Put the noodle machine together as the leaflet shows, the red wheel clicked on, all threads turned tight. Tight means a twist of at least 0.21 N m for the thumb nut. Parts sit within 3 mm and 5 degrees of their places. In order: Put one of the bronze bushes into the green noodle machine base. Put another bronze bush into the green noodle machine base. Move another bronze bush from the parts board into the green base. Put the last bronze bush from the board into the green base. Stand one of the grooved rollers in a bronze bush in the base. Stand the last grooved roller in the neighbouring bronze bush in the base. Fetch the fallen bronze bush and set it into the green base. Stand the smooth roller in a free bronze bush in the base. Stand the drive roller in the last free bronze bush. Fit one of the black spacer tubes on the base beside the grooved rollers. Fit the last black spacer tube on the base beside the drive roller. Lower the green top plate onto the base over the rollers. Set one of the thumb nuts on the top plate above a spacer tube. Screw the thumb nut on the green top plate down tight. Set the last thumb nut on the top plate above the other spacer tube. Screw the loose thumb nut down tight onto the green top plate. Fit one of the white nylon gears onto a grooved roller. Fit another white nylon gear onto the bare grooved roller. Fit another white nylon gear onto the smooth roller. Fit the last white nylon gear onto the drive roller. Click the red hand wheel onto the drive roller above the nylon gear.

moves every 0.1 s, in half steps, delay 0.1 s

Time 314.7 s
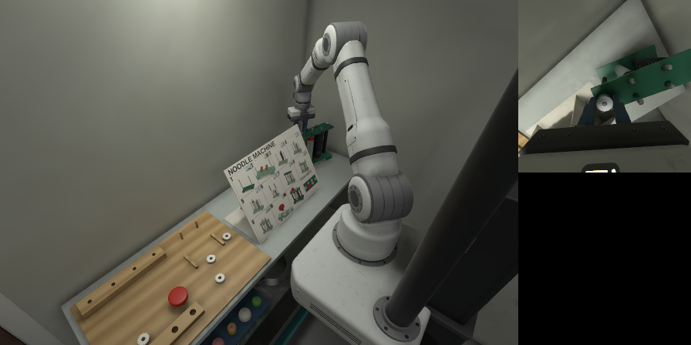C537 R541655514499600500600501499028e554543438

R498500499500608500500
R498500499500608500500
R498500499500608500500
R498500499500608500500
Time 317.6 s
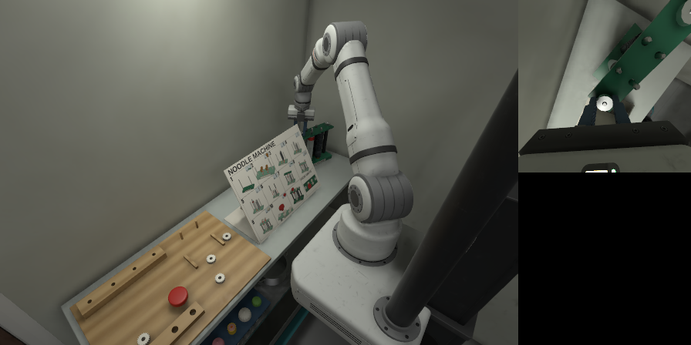C537 R541655514499600500592501461028e553543438

R498500499498610499500
R498500499499602502510
R500500500500564500509
R500500500500524500500
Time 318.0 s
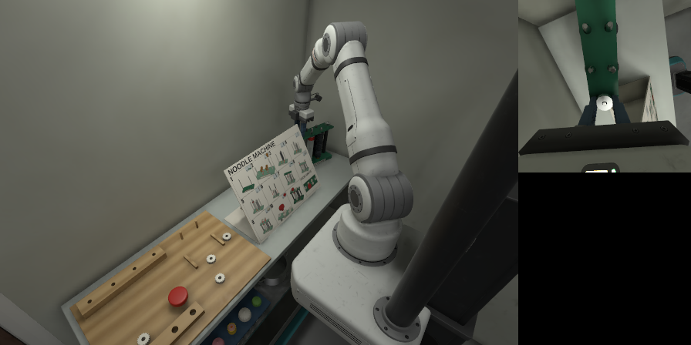C537 R541655514499600500540500408035e553543438

hold
R500500500500494500500
R500500500500456500500
R500500500500416500500
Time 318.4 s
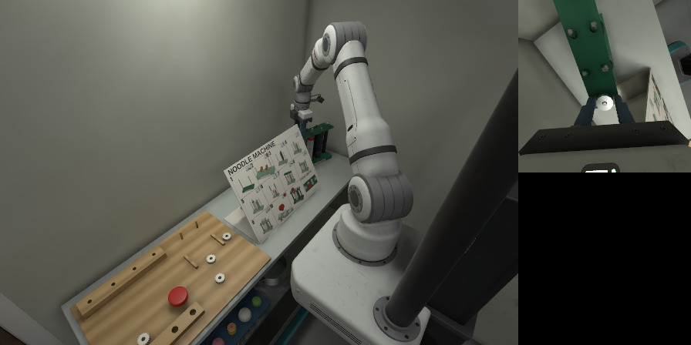C537 R541655514500600500542500409036e553543438

R500500500500396500500
R501500498500392500500
R501500498500392500500
R500498500500392500500
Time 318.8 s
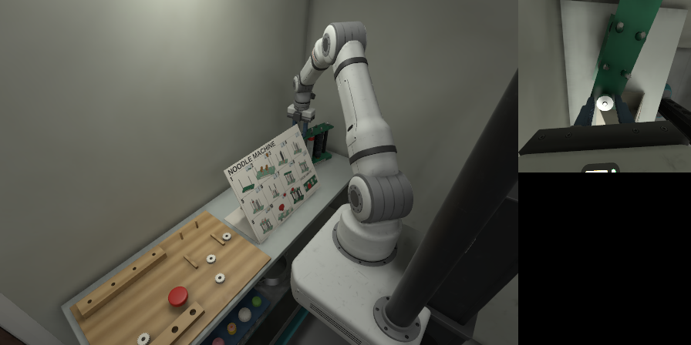C537 R541655514500600500593500462036e553543438

R500498500500392500500
R500500500500400500463
R500500500500436500500
hold
